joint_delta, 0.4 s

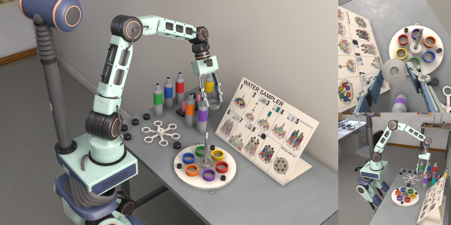R joints -27 26 -30 93 -16 69 105, 515 -85 251, -7 -46 -88, -99 16 -1, 55. Torso joints 293. Base. Camera -561 -1100 1264, 51 62 -59, 77 -64 0

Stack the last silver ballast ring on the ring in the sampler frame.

R500379462666431436492490 B500500500
